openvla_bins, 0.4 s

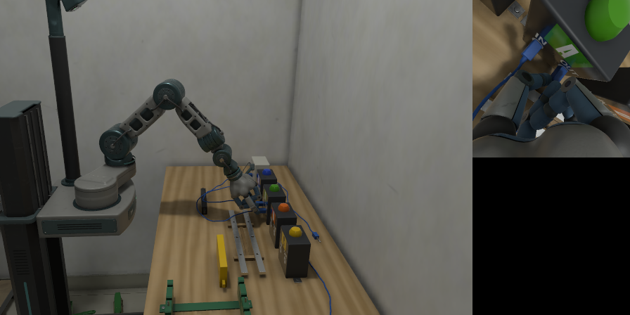R 77 200 1534, 49 80 35, 11 35 -93, 4, tips 0 -11 158, -23 0 99, 0 12 159, 10 0 138. Base. Camera 770, 4 -94 -34

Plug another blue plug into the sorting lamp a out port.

120 122 125 128 128 128 5 128 128 128 128 128 128 128 129 128 128 128 128 128 128 128
